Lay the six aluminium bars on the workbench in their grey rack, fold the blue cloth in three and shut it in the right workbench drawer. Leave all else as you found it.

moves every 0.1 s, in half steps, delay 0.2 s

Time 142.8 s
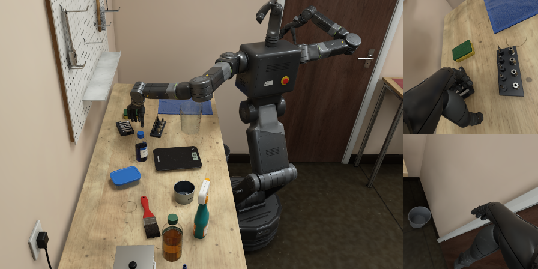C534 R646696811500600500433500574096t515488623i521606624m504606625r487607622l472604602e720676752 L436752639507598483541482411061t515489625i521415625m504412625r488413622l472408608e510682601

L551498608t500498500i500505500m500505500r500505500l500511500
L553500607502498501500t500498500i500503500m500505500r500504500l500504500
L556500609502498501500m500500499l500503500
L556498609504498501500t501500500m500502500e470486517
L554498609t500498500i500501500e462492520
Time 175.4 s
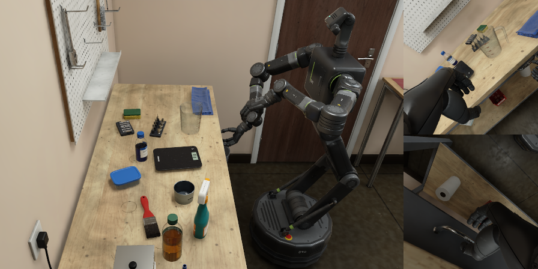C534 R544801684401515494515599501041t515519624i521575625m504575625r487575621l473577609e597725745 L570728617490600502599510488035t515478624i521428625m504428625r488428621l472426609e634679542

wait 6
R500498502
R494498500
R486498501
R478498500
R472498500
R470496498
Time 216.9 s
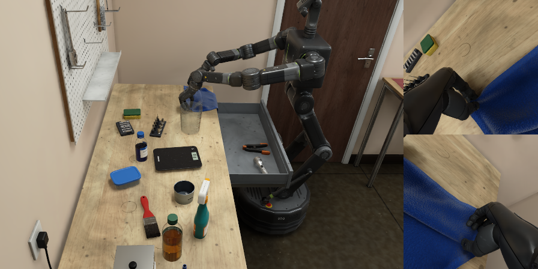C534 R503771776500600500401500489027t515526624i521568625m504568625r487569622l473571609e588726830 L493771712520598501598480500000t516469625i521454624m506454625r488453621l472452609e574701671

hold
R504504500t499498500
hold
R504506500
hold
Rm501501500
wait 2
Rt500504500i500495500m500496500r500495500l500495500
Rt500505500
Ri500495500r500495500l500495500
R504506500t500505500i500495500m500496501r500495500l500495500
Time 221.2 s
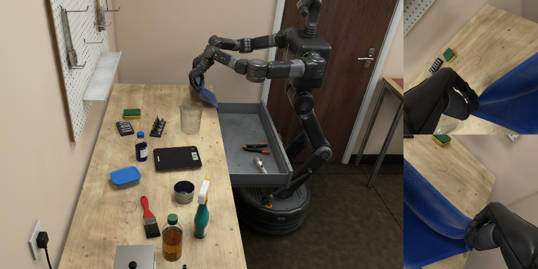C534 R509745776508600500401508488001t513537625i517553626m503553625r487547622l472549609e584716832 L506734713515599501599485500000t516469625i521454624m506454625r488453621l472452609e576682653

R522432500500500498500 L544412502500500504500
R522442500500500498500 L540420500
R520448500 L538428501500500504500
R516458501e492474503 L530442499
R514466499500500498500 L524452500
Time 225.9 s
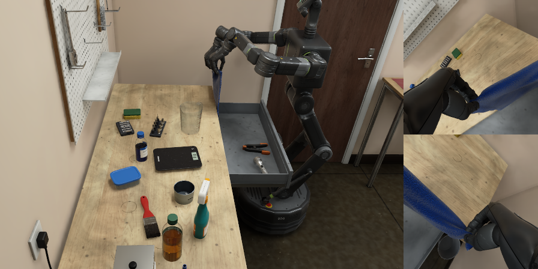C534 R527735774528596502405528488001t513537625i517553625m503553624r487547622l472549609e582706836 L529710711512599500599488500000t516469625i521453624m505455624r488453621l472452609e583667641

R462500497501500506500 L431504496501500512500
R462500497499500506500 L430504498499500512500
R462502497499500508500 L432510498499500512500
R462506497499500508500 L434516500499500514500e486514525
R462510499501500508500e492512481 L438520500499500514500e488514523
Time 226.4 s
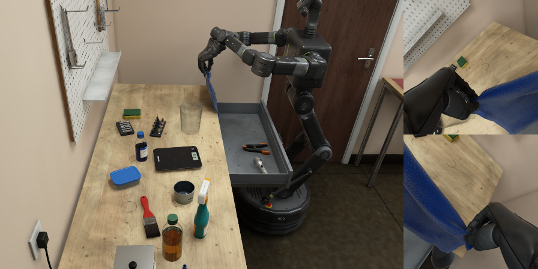C534 R517736774523597502403523488001t513537625i517553625m503553625r487547622l472549609e580706833 L511712711502600500600498500000t516468624i521453624m504454624r488453621l472452609e580670646

R464514499501500506500 L440528499499500516500e488520523
R466520497501500506500 L442534499499500516500e488526523
R466522499501500508500 L446540501499500516500
R468526499499500508500 L450544501499500516500
R470530499499500508500m501492497 L452550500499500516500
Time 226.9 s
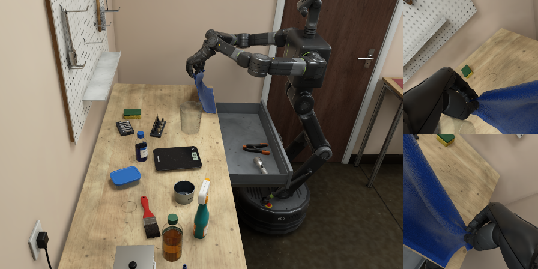C534 R507740773517598502402517488001t513537625i517553626m503553625r487547622l472549609e578708828 L494719711491600499600509500000t516468624i521453625m504454624r488453621l472452609e576676652

R470534501499500508500 L454556500499500516500
R472540501501500508500 L456562502499500514500
R472542501501502508500 L460564500499500512500
R476542498499500508500 L462566501501500512500e491542535
R478542500499500508500 L466566501501500514500e495542533
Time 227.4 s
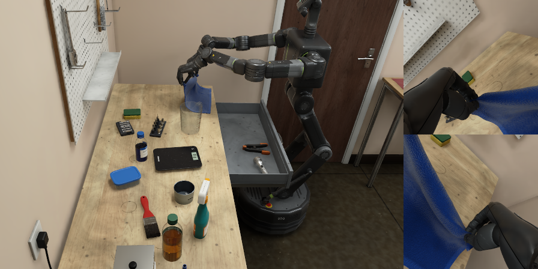C534 R499748774512599501401512488001t513537625i517553626m503553625r487547622l472549609e578711826 L482732711480598498598520499000t516468624i521453625m504454625r488453621l472452609e574684657

R482542500499500508500 L470564501499500514500e499542532
R482538500501500510500 L476560500499500512500
R488540499501500508500 L480556498499500508500
R490534499 L482550500501500506500
R492530499498500504500 L486544499501500506500
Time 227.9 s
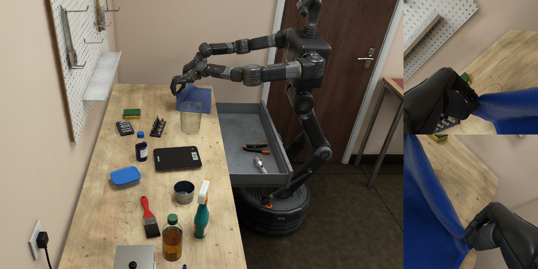C534 R493759774505600501401505488001t513537625i517553626m503553625r487547622l472549609e578715823 L473749712470595498595530499000t516467624i521452625m504454625r488453621l472452609e573694665

R494530499498500504500 L490542499501500506500
R498528498500500504500 L494536499
R500524498500500504500 L496532498498500504500
R500514498500500504500 L500520498
hold
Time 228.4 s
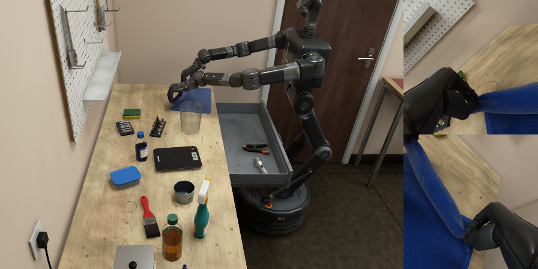C534 R490768774502600500401502488001t513537625i517554626m503553625r487547622l472549609e579719821 L469760712466594498594534499000t516467624i521452625m504454625r488453621l472452609e574702672

hold
hold
hold
B504500500
B513500500
B524500500
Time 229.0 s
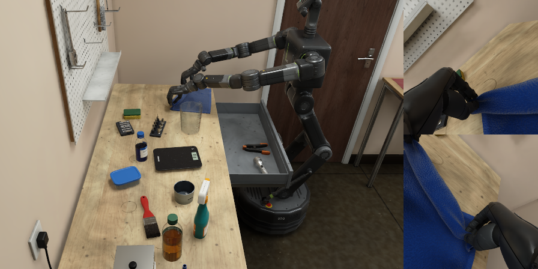C534 R490770774500600500401500488001t513537625i517554626m503553625r487547622l472549609e580720821 L468763712465594497594535499000t516467624i521452625m504454625r488453621l472452609e574704674

B528500501
B523500501
B511500500
hold
hold
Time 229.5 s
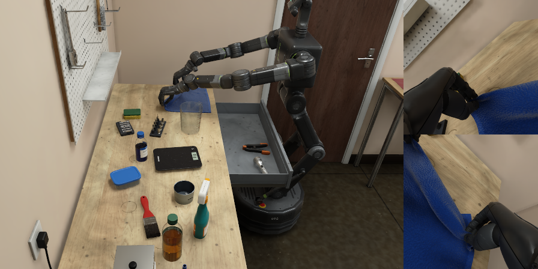C534 R476771773501600500401501488001t513537625i517554626m503553625r487547622l472549609e568720820 L454765711466594497594534499000t516467624i521452625m504454625r488453621l472452609e562704674

hold
hold
hold
hold
hold
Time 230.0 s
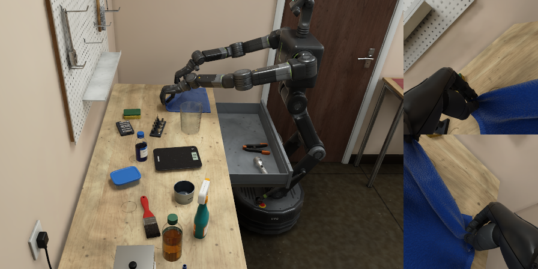C534 R479770773500600501401500488001t513537625i517554626m503553625r487547622l472549609e568720820 L457763711465594497594535499000t516467624i521452625m504454625r488453621l472452609e563704674

hold
hold
hold
hold
hold
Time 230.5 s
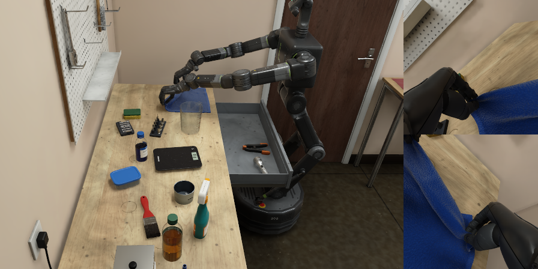C534 R479770773500600501401500488001t513537625i517554626m503553625r487547622l472549609e568720820 L457763711465594497594535499000t516467624i521452625m504454625r488453621l472452609e563704673

R502496498t505528488i502485494m501494497r500501500l499501500
Rt503513495i503497498m501503499r500509501l497509501
R504492500t502493499i503511500m501514500r500517501l498519501
R502492500t501485500i503516500m501514500r500518500l500519500
R502490498t501482500i502517499m500515500r500517500
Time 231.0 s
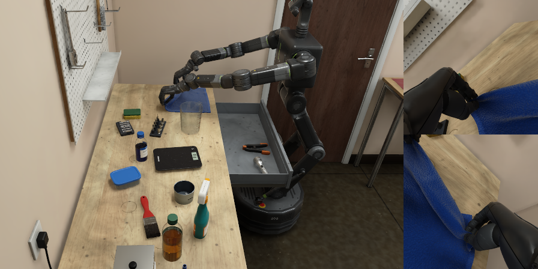C534 R478770773500600501401500488005t514538624i520557626m504558625r487556622l470558610e568720820 L457763711465594497594535499000t516467624i521452625m504454625r488453621l472452609e563704674

R502490498t500488500i501510499m500508500r500510499l501508499
R502486498t500496500i500503500l501505499
R502482500l501503500
R502472498t500501500m500499500l501501500
R498464498t500501500i500499500
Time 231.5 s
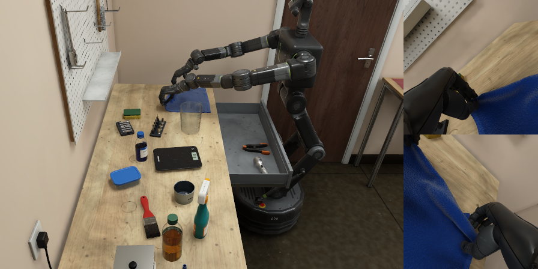C534 R478768773500600500401500488036t515521624i521573625m504572625r487572621l472574609e568720821 L457763711465594497594535499000t516467624i521452625m504454625r488453621l472452609e563704673

R482458498500500502500
R466456499499500506500
R458462498499500508500
R462470497499502506500
R476482498
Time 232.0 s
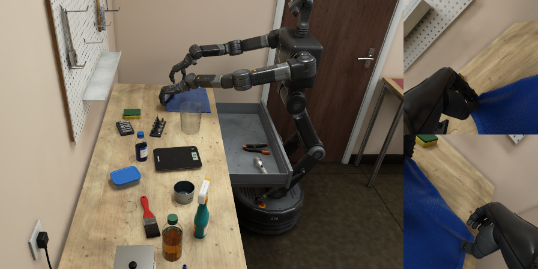C534 R472758773497600500401497488034t515522624i521572625m504571625r487572621l473574609e565715818 L457763711465594497594535499000t516467624i521452625m504454625r488453621l472452609e563704674

R492492499500500502500
hold
R504498500500500502500
hold
hold
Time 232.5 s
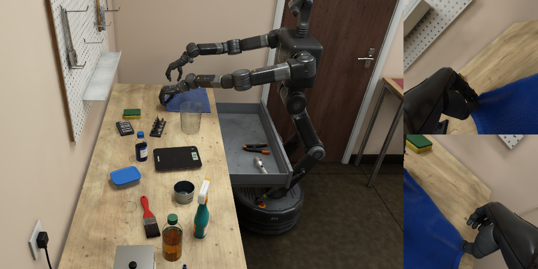C534 R469757773495600500401495488034t515522624i521572625m504571625r487572621l473574609e563714816 L457763711465594497594535499000t516467624i521452625m504454625r488453621l472452609e563704673

L496508496502500504500
L489520495503502508500
L485528493505502512500
L485522493505502512500
L492514497
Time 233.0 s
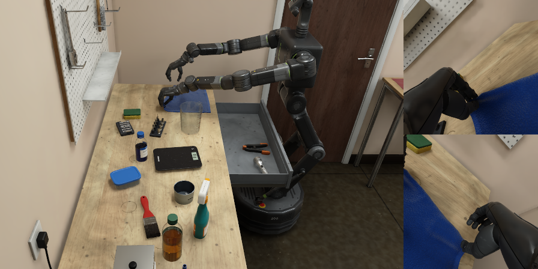C534 R469757773495600499401495488034t515522624i521572625m504571625r487572621l473574609e564714816 L454767711461592499592539499000t516467624i521452625m504454625r488453621l472452609e564707677

hold
hold
hold
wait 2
L508496497
hold
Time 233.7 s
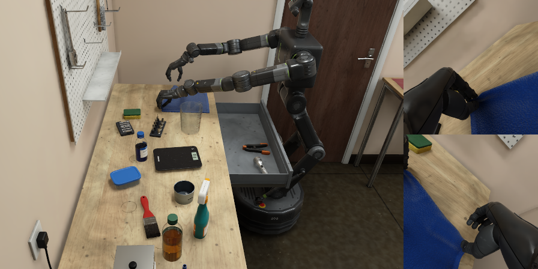C534 R469757773495600499401495488034t515522624i521572625m504571625r487572621l473574609e564714816 L453769710459591501591541499000t516467624i521452625m504454625r488453621l472452609e564710681

hold
hold
L504496498t503471488l500499500
L502494498t501479493i499507497m500499499r499494501l498494501
Lt500497498i500488502m499487501r499482502l498486501
L502492498t499510500i500479500m499474502r499479501l500480500
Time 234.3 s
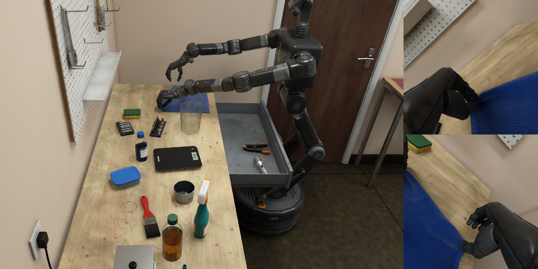C534 R469757773495600499401495488034t515522624i521572625m504571625r487572621l473574609e564714816 L453769710459591501591541499000t516467624i521452625m504454625r488453621l472451609e564710680

L502490498t499514500i499479500m500479500r501486499l501484500
L502486498t499513501i500484499m500487499r501491499
L504484498t500505501i500494500r501495499l501494499
L506480497i500499500m500499500
L514470499i500501500
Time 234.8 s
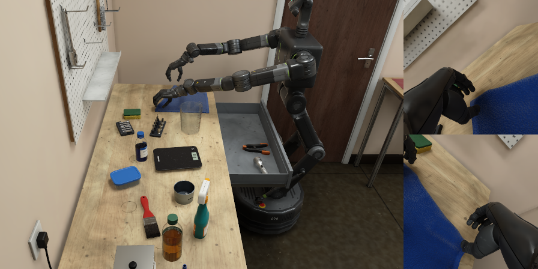C534 R469757773495600499401495488034t515522624i521572625m504571625r487572621l473574609e564714816 L452767710459591501591541499035t515478624i521428625m504429625r488430622l472430610e564708680

L522462500
L538462503501498490500
L555472507500498476500e494462456
L561482513501498462500
L563492512500496454500
